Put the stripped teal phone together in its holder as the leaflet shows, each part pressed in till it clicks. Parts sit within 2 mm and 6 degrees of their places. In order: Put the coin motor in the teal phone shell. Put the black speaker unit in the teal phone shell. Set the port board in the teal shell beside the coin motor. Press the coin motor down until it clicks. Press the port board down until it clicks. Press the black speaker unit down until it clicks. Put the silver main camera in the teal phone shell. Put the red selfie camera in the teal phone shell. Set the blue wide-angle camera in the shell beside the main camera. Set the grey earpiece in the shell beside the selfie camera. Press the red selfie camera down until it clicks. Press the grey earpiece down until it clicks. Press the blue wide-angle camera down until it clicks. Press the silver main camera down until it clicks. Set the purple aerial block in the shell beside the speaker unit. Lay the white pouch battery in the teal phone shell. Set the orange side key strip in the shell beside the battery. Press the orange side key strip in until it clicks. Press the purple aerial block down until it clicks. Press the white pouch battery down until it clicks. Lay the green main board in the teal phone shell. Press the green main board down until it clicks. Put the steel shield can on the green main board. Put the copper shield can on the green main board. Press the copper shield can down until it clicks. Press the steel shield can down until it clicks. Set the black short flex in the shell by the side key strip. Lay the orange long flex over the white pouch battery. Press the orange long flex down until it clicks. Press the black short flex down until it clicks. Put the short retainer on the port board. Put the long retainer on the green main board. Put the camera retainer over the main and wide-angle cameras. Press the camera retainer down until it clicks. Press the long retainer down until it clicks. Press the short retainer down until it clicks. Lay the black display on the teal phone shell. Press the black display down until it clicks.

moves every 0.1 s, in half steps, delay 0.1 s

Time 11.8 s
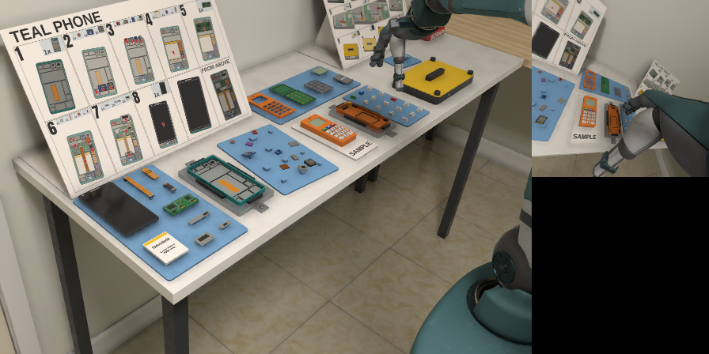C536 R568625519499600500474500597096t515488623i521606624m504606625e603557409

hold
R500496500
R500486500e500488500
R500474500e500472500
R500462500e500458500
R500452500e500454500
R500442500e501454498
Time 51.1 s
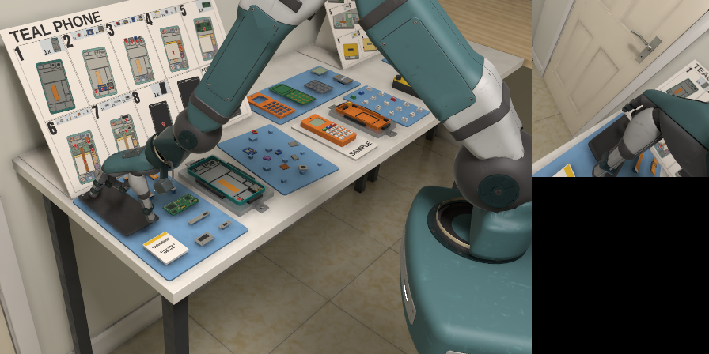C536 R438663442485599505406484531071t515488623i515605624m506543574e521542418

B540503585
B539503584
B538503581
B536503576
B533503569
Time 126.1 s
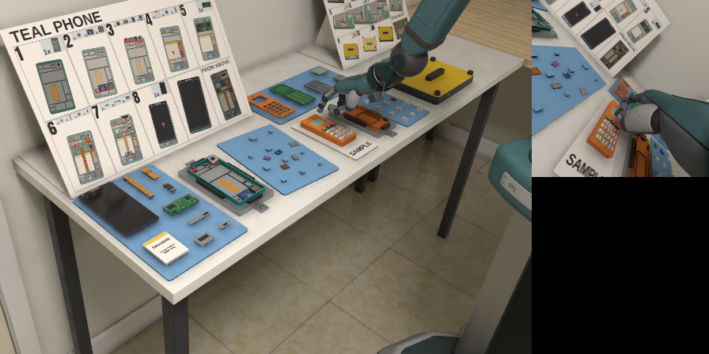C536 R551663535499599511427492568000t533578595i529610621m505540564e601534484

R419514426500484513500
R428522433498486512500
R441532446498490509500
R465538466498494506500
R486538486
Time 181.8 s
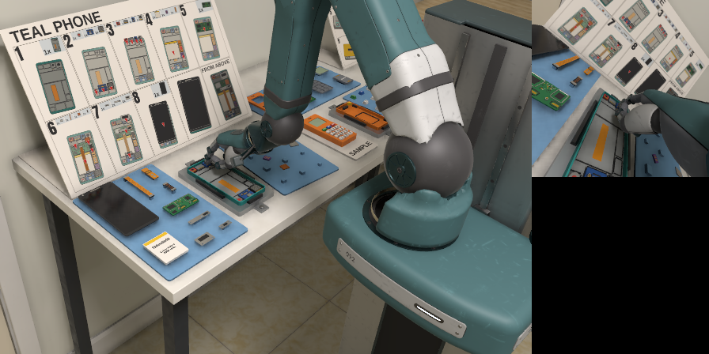C536 R487674490492599511440487579000t533578595i530603624m505540564e523539450

Ri499507498
Ri499509497
hold
R502500501
R507500514502504501500
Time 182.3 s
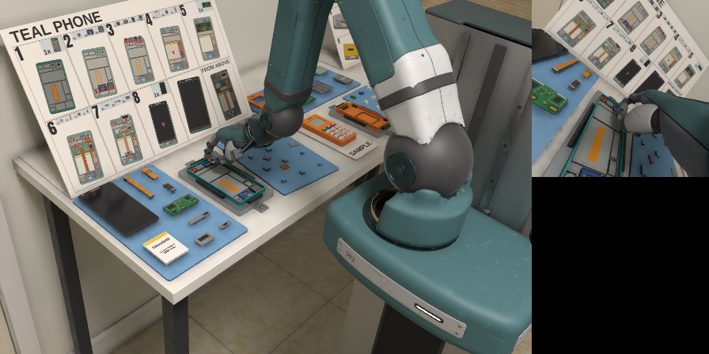C536 R488672490493599510440488579000t533578595i529609622m505540564e524537448

R514502524503506503500
R517504530503508503500
R515504525503506503500
R510506516503504503500
R506510508502502501500
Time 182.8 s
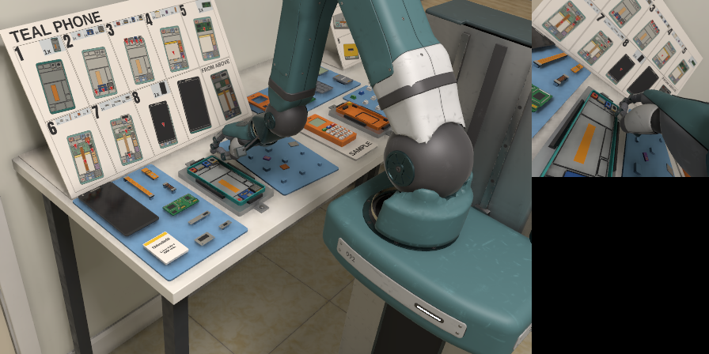C536 R490672495492599512444485582000t533578595i529610622m505540564e525538451

R503510503
R502508501
hold
hold
R500502497
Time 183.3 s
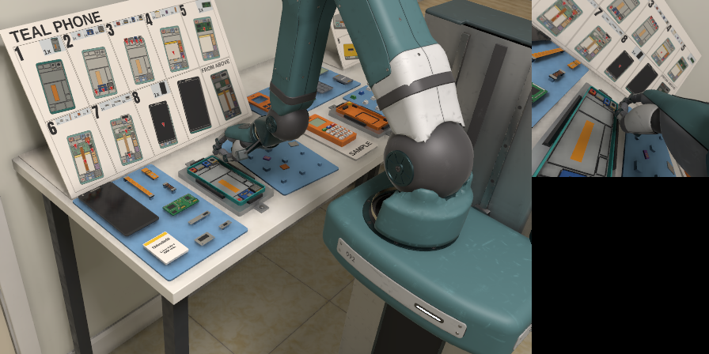C536 R491674496491599513445484582000t533578595i529610622m505540564e525540453

hold
R500500497
hold
R500496500
R500490500
R500478500
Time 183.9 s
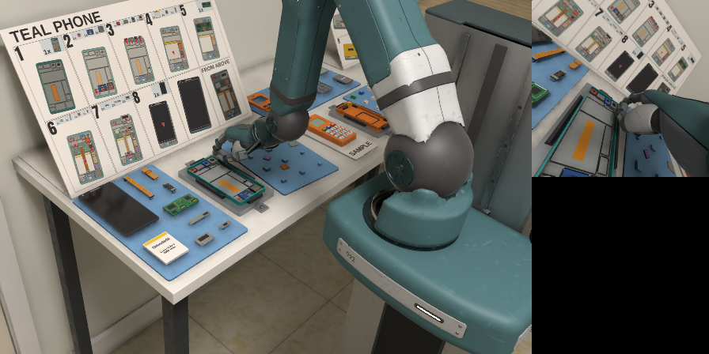C536 R491674496491599513445484582000t533578595i529610622m505540564e525540453

R500470497
R500476500
R500490500
hold
hold
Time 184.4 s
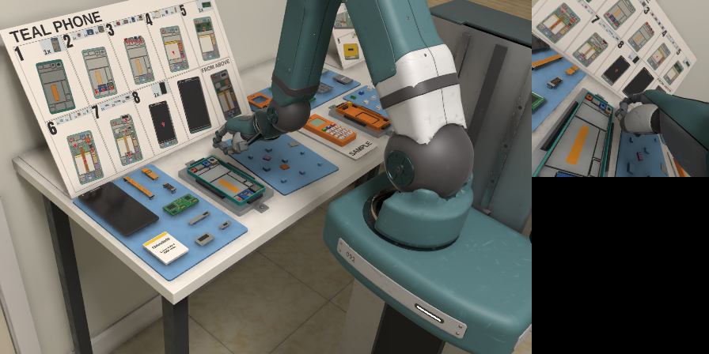C536 R491669496491599513445484582000t533578595i529610622m505540564e527536449

R496508492498498499500
R496516483495496496500
R496520483495496496500
R496516489
R498514493
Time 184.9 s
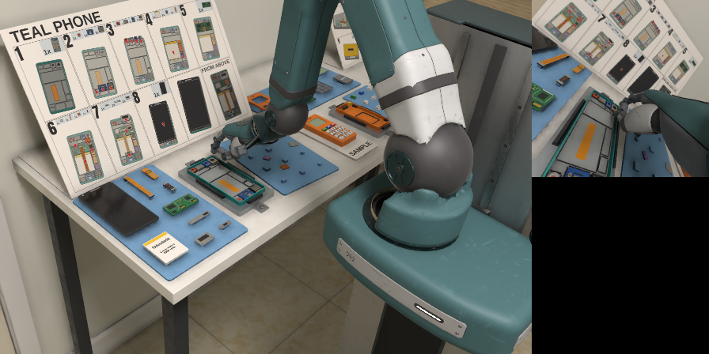C536 R490672493493599511443487581000t533578595i529610622m505540564e525537450

R498512496
R500516497
R501520498
R503522497
R504522495498500499500
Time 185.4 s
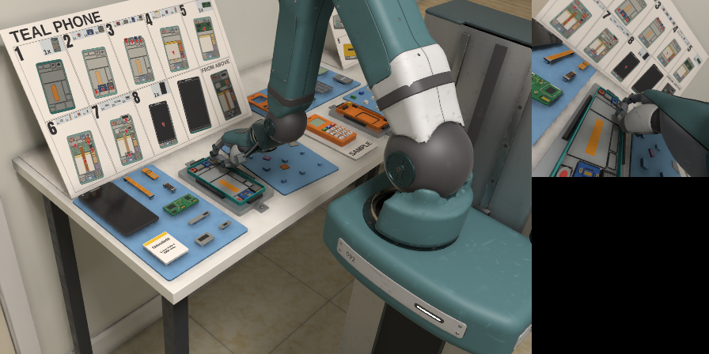C536 R490675492492599510443487581000t533578595i529611621m505540564e523540452

R503524497
R504526498
R504528498i501495502
R503528500
Ri501489505
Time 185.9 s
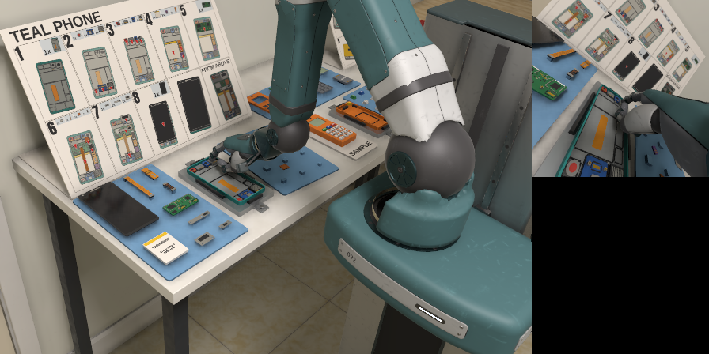C536 R491678491490599513443483581000t533578595i528617618m505540564e521543454

R503520503i501487506
R501510506i501486506
R499498507i501485506
R498488509i501488505
R498482506i501488504
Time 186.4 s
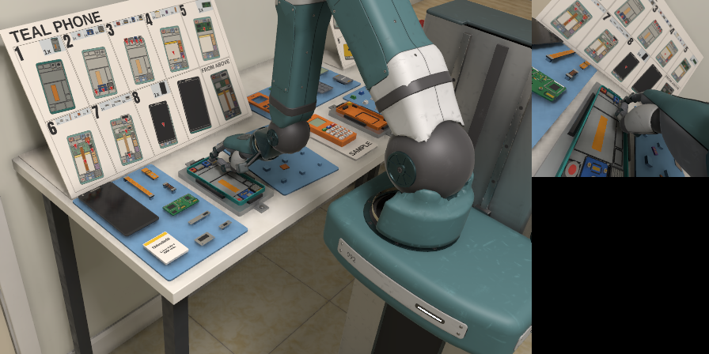C536 R490677492490599513444483581000t533578595i529613620m505540564e522542454

R500476503i501490503
R502474501i500493502
R502482501i500504499
R500492500i499508498
Ri499508497
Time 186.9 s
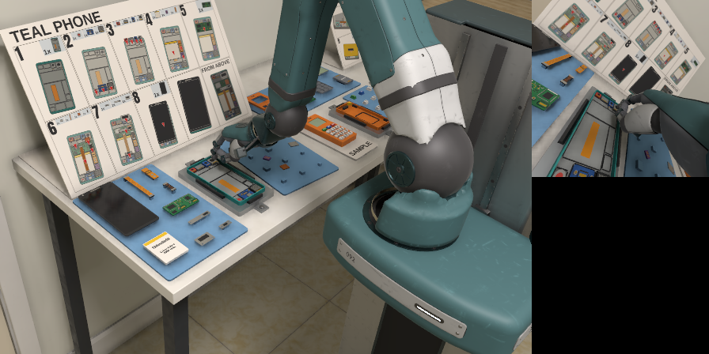C536 R490672492493599510443487581000t533578595i530602624m505540564e525537449

hold
R500498500
R500484500
R500472500
R500478500
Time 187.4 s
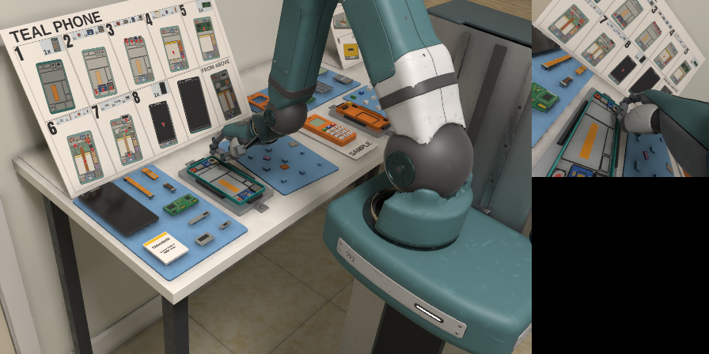C536 R490670492493599510443488581000t533578595i529610621m505540564e526536448

R501492498
hold
hold
Rt500498502
Rt499485515i496499501m500501502
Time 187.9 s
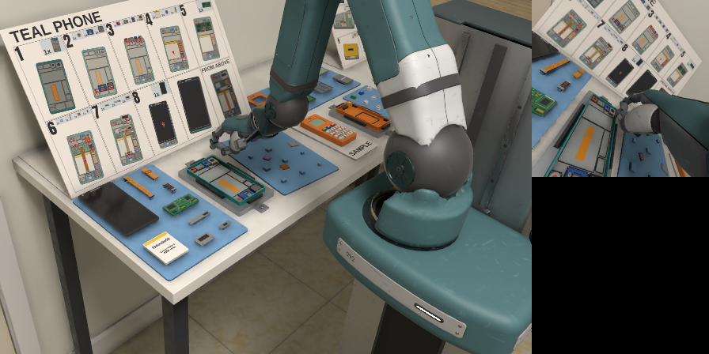C536 R490667492493599510443488581000t533578595i529610621m505540564e528534446

Rt493453531i491498502m501501505
Rt489426528i491496503m501502507
Rt486427514i492496502m501501506
Rt488451500i495497501m500502505
Rt492476495i496498500m500502504
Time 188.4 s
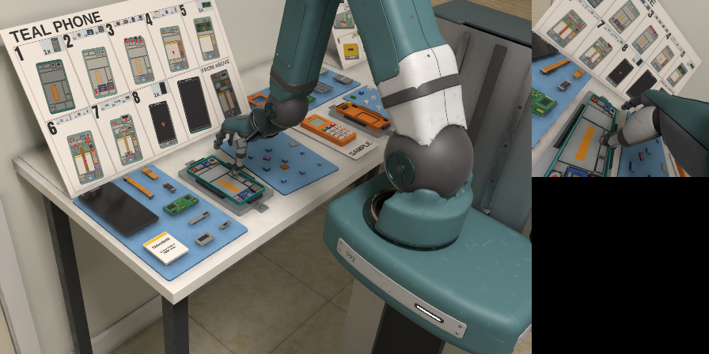C536 R490667492493599510443488581047t523512628i519607623m506542570e528534446

hold
Ri499500500
R500498500
R500486500t500499500
R500474500
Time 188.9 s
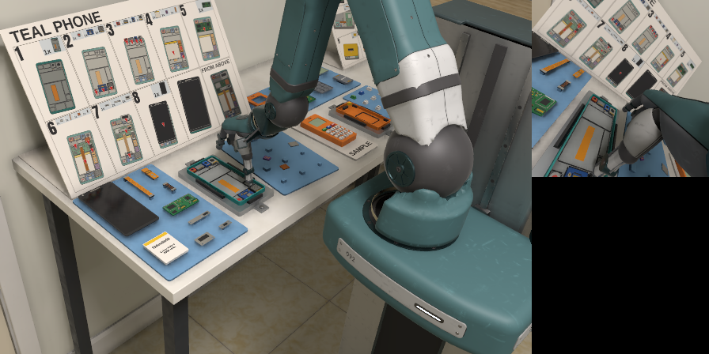C536 R490667492493599510443488581071t515488623i515606624m506544574e528534446

R500478500
hold
hold
hold
hold
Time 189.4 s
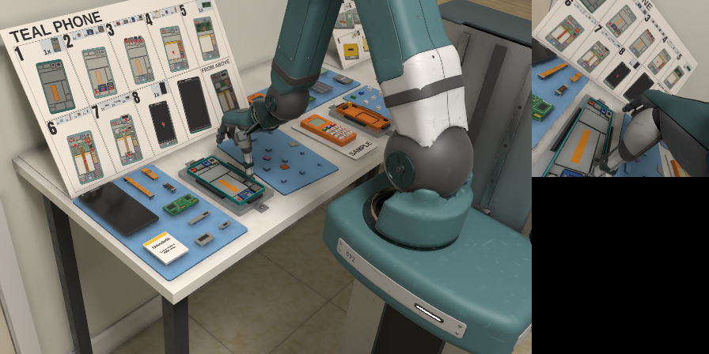C536 R490664492493599510443488581072t515488623i515606624m506544574e530531443

B495500497
B484500492
B471500485
B459501479
R502498501 B449501473
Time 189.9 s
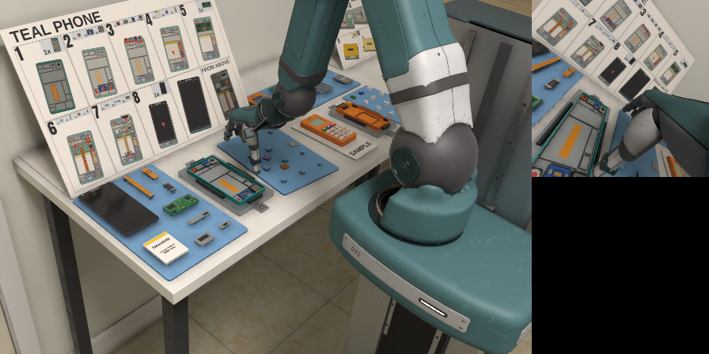C536 R496664498493599510444488582072t515488623i515606624m506544574e534531448

B441502470
B435502468
R502500501 B432502466
B432502466
B433502466
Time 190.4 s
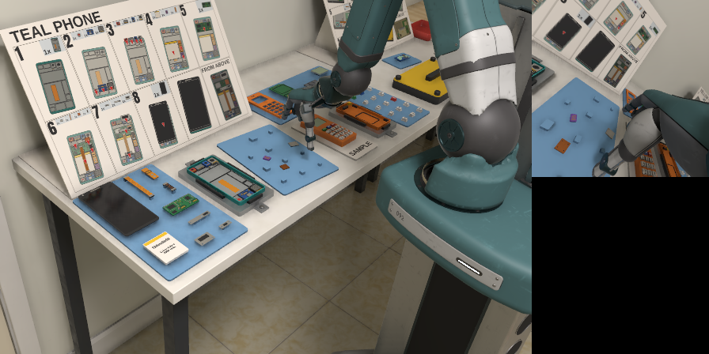C536 R528663524494599511454488588072t515488623i515606624m506544574e561531470

B437502469
B443502472
B452501476
B463501482
R497500497 B475501488
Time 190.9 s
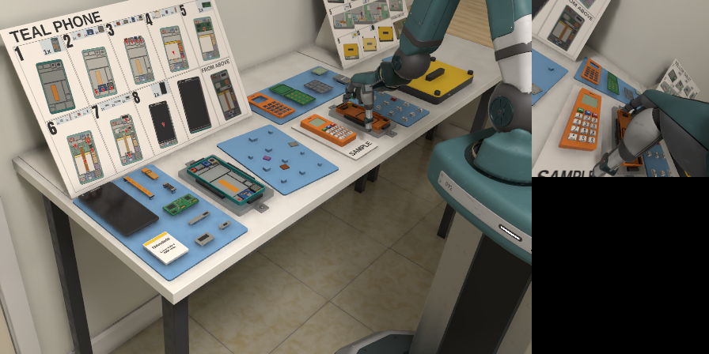C536 R564663548495599511463488592072t515488623i515606624m506544574e591531490

B488500494
hold
hold
hold
hold
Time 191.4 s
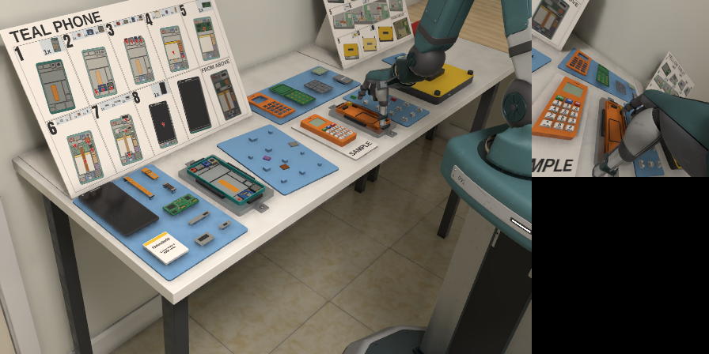C536 R571664552496599511465488593072t515488623i515606624m506544574e597531494

R485500490500496500500t500514502i500491502
R464500478498490499500t500517500i500489502
R438502465497482497500t500515498i500488501
R420502455496476499500t500510492i500489494
R407502447494472498500t501511485i500490490
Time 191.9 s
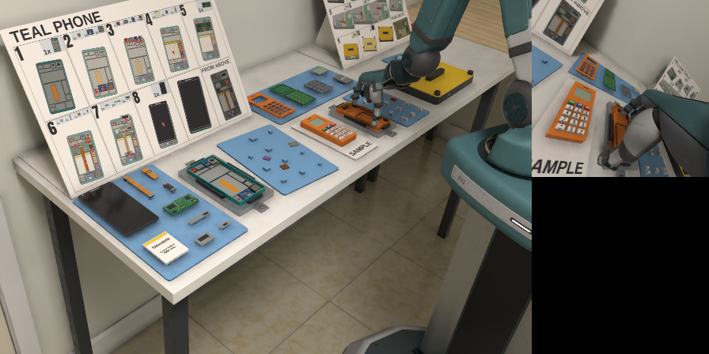C536 R565664548496599510459489591050t515504623i515594626m506544574e595531493

R399502440494470498500t501510486i501488483
R396504438494470498500t501511490i501489487
R394504437494470498500t501510495i501490492
R391502437496470499500i501490498
R393502435495470496500t500506499i500497499
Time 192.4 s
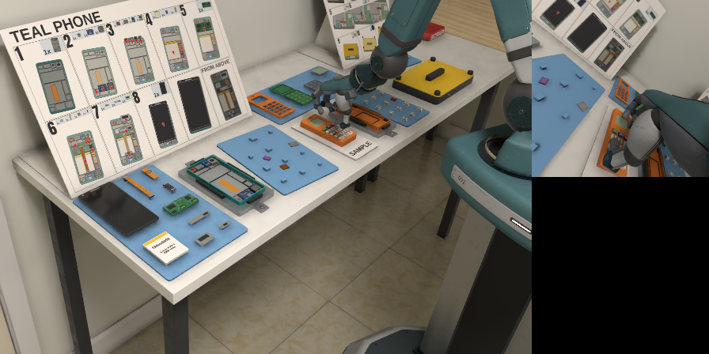C536 R541665535497600505437494578025t517520607i516575608m506544574e584532487

R391504434495470496500t499500499i500499499m500500498
R394506437495472496500t500499500i501495500m499500500
R408520442497478497500t501505500i501496500m500500501
R426534452496482499500t501503501i501496501m500500501
R456542472t500503500i500497500
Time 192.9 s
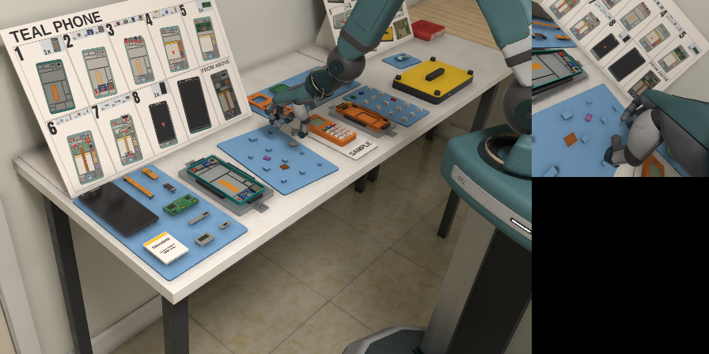C536 R516667520500600501420499560016t517524606i518567607m506544574e572535482

R482540488t500502500i500498500
R497526495t500499500i500499500
R498510496t500501499i500497499m500500499
Rt500501500i500499500m500499500
Rt500502499i500498499m500500499
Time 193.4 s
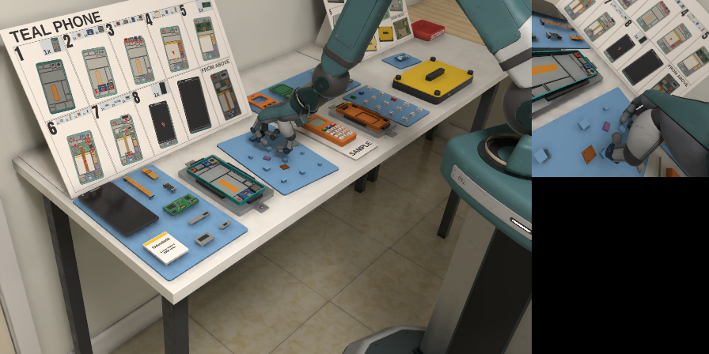C536 R511674516500600500418500557012t517527606i518565608m506544574e565541483

R498502499t500501500i500501500m500500501
R492510494500496500500
R485520487501494498500i500501501
R486526489
R492526494500498500500
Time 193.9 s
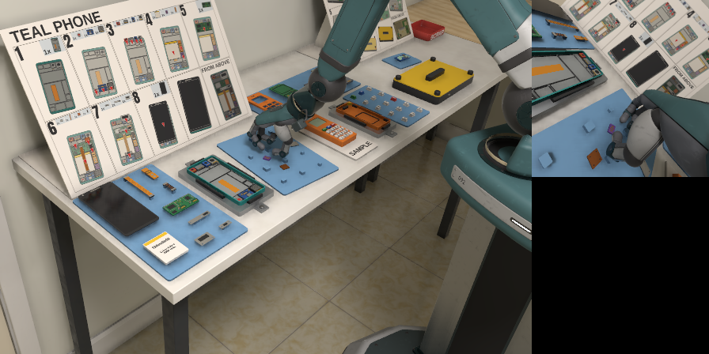C536 R509677515500600500416500555010t517529606i518565608m506543574e563542483

R497518497
R498512499
R500506500
hold
R501504498
Rt500505501i500496501
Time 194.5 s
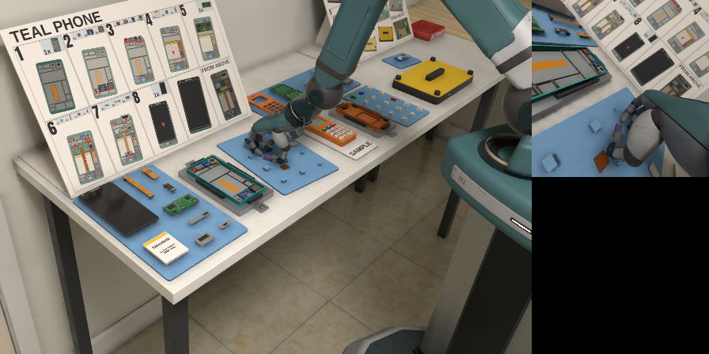C536 R508680514500600500416500555009t517529606i518564607m506543575e561545485

hold
hold
Ri501495500
Ri501495500
Rt501500500i500499500
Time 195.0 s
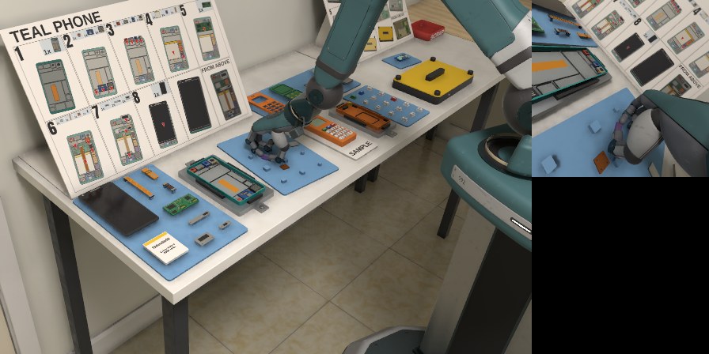C536 R508680514500600500416500555004t517533607i518561608m506543575e561545484

Rt501500499i500498499m500500499
Rt500501498i500497498m500500497
Rt500501498
R504502498t500503499i500496499m500500497
R504498498m500500497
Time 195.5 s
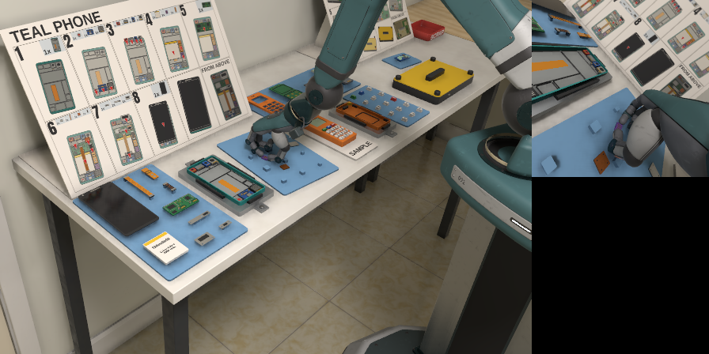C536 R508680514500600500416500555004t518533606i518560607m506543572e561545485

R503496500m500500497
R500492500i501496499m500500497
R502484501m500500497
R500476500t500504498m500500497
R500466500
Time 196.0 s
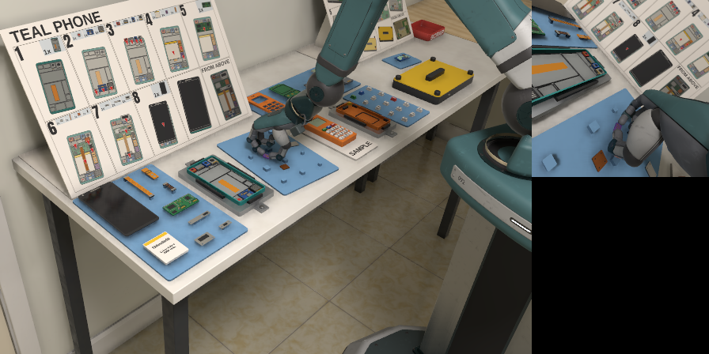C536 R508678514500600500416500555004t518533607i518560608m506543567e562544484

R500458500m500501498
R500454500
R500456500
R498472499
hold
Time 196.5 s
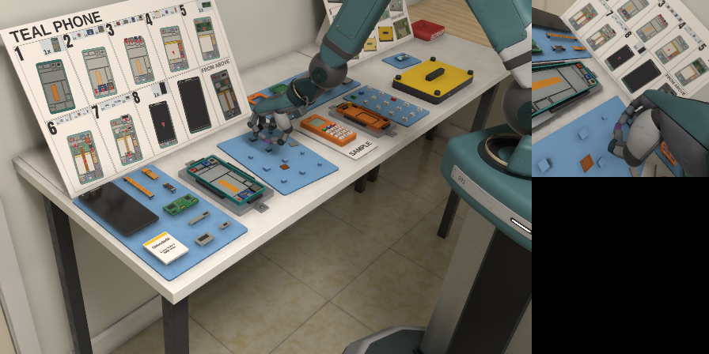C536 R508667514500600500416500554004t518533606i519560608m506544565e568537480

hold
hold
R502500501 B500500505
B500500516
B500500533
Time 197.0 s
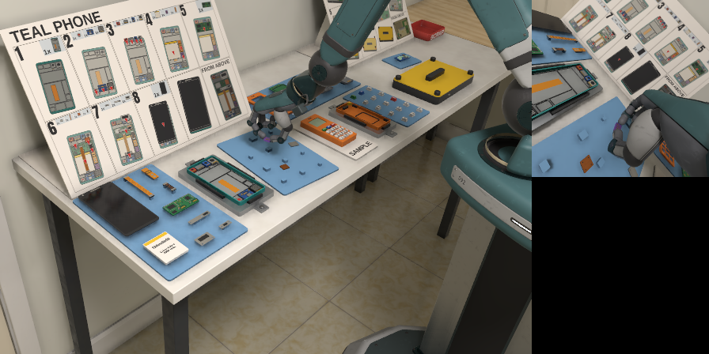C536 R508667513500600500416500554004t518533606i519560608m506544565e569536479

R498500499 B500500549
B500500562
R500500497 B500500570
B500500573
Rt500503499i500496497 B500500572
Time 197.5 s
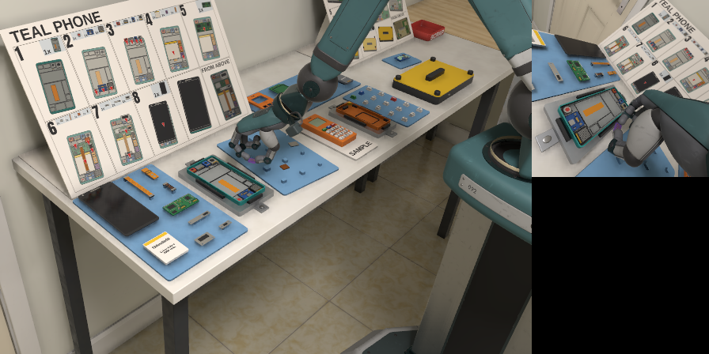C536 R499667489500600500407500536004t518533606i519560608m506544565e566536469

B500500565
B500500555
B500500540
R499500502 B500500523
B503500506
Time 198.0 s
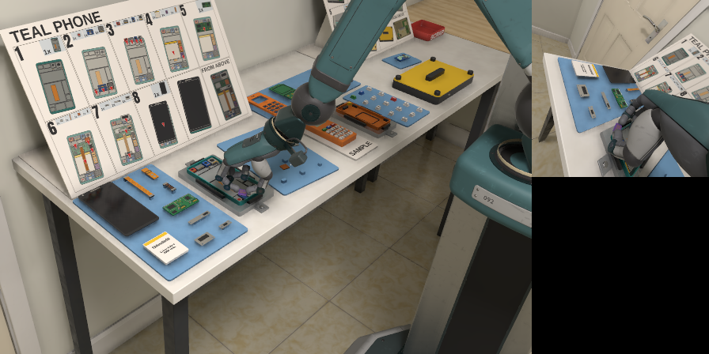C536 R496667463500600500402500517004t518533607i518559607m506544565e565536455

R500500503 B513500498
B527500494
B540500494
B551500492
B560500491
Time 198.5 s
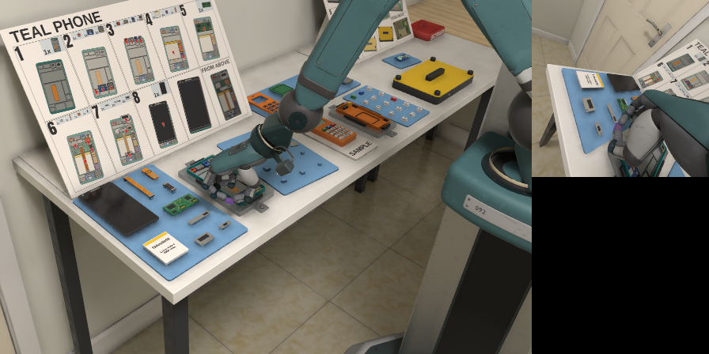C536 R488667455500600500402500518004t518532607i518559607m506544565e559536448

R498500499 B565499490
B565499490
B563499491
B557500493
B549500493
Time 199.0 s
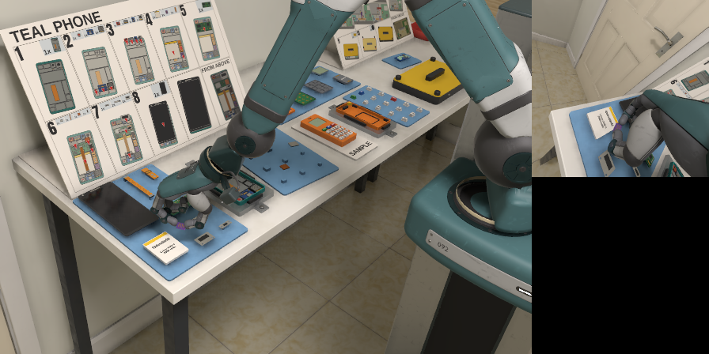C536 R468667435500600500402500522004t518532607i518559607m506544565e538536426

B536500494
B523500495
hold
hold
hold
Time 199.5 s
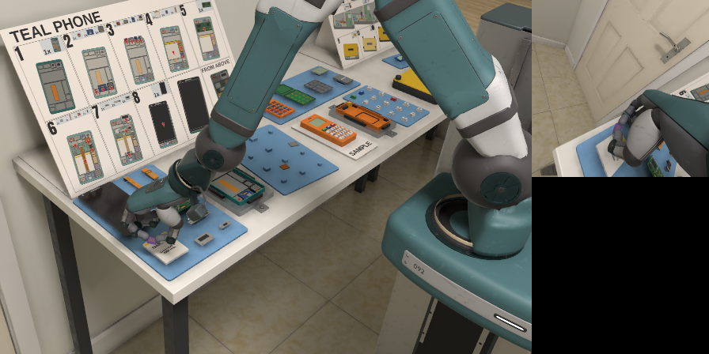C536 R459667427500600500403500523004t518532607i518559607m506544565e527536414

hold
hold
hold
R509500515500504500500
R519502531500508500500
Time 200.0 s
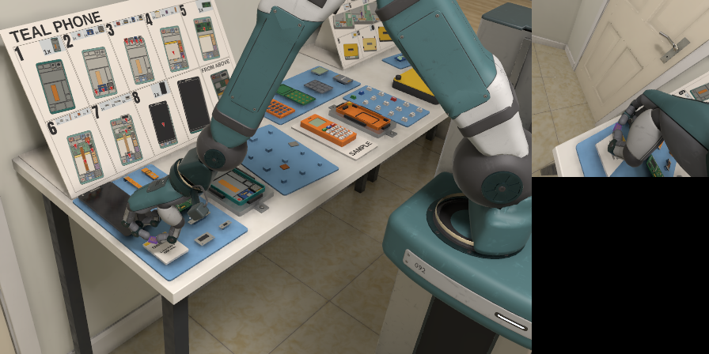C536 R459667427500600500403500523004t518532607i518559607m506544565e527536415

R531502554500514500500
R540502571500518500500
R544502588500522500500
R544504598501524498500
R544504604501524498500
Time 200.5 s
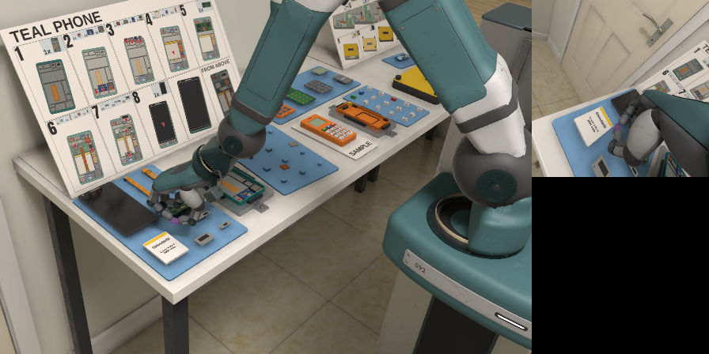C536 R468668443500600500407500538004t518532607i518559607m506544565e530535421

R547504603503524500500
R555502600503524500500
R562504595501526498500
R569504590501526498500
R574504587501526498500
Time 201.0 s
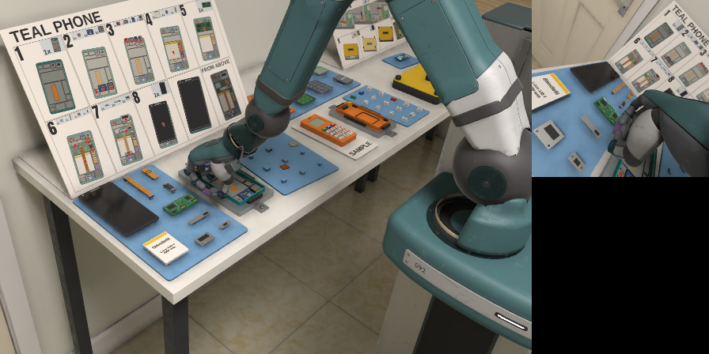C536 R481669467501600500418500557004t518532607i518559607m506544565e536536432

R576502581503524500500
R573504572503522500500
R560510557501518498500
R544518541501514498500
R525522523
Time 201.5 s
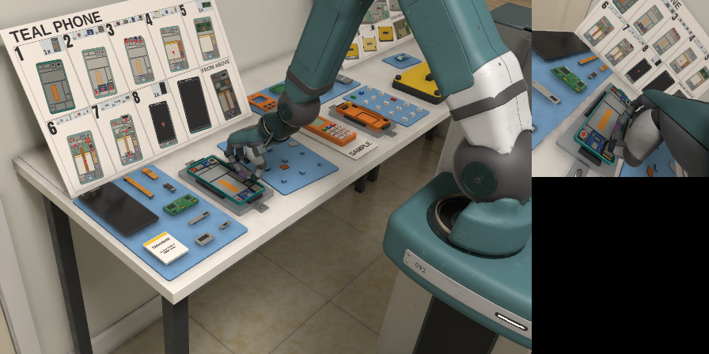C536 R497670484501600501430500571004t518532607i518559607m506544565e542536440

R511522509
R503512503
R502506501
hold
hold
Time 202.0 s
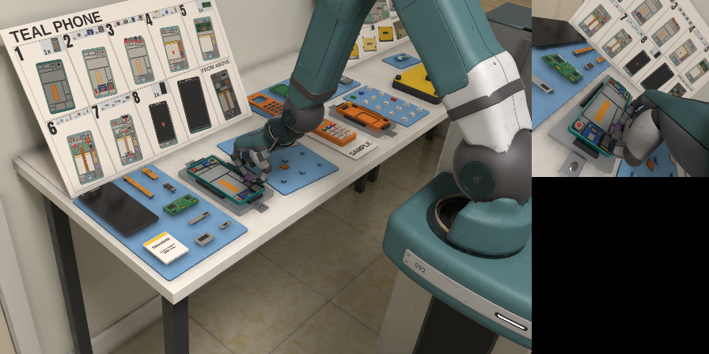C536 R499674486501600501431500572004t518532607i518559607m506544565e542539444

R500504500
R500508500
R498510499
R498508499500498500500
R500506500
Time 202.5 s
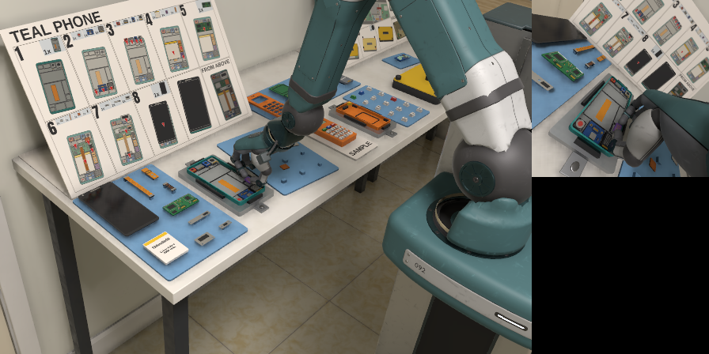C536 R499676486501600501431500572004t518532607i518559607m506544565e541540445

R500506500t500504497i500497499
R500504500500500500500
Rt500503498i500498499
Rt500501500i500499499
Rt500498501i500501500
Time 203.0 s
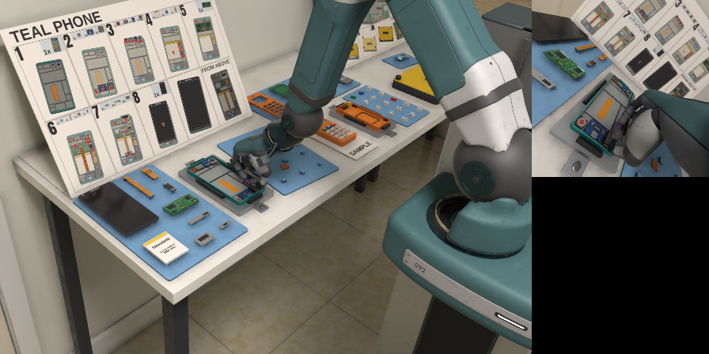C536 R499677486501600502430500572004t518533606i518560608m506544565e540541446

Rt500496501i500503500
Rt500496501
Rt500497500
Rt500498500
hold
R500498500
